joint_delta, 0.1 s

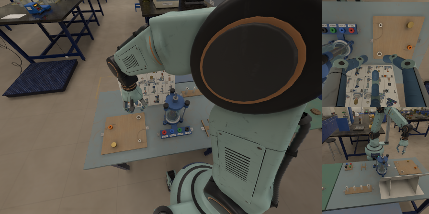R joints -36 16 102 -4 57 -22, 379 272 252, -1 -1 -100, 49 87 -1, 42, tips 0 -29 147, 25 15 147, -25 15 146. Torso joints 304. Base. Camera 41 198 718, 56 -9 -82, -16 -99 0

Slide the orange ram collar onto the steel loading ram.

R469565467498466534501t500500500i500500500m500500500
